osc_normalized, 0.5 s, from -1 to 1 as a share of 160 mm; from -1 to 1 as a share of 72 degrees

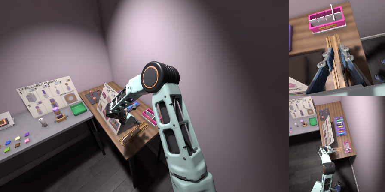R 550 136 143, 38 -45 -81, -77 -64 -1, 20. Base. Head -5 35. Camera 7 128 761, 81 -7 -58, -8 -100 0

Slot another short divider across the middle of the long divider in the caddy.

[-0.049, 0.069, -0.165, 0.009, 0.007, -0.002, 0.71, 0.000, 0.000, 0.000, 0.000, 0.000]
